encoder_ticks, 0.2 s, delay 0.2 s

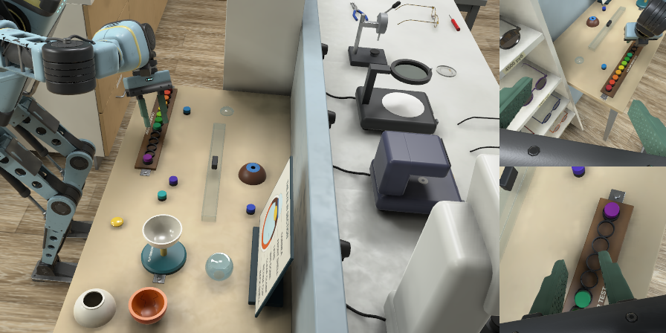R joints 139 44 -115 128 -104 99 144, 447 -280 931, 25 -48 -84, -89 -46 0, 36. L joints 106 47 -26 131 -85 88 7, 411 140 1201, 46 -67 -58, -89 -38 -27, 110. Torso joints 386. Base. Camera 636 -1373 1781, 4 74 -67, 100 1 7
3628,2550,737,3503,862,3178,3684,36,3258,2579,1748,3534,1084,3048,2131,110,386,0,0,2048

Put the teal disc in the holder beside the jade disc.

3688,2788,681,3530,740,3081,3348,36,3259,2578,1747,3533,1084,3049,2131,110,385,0,0,2048
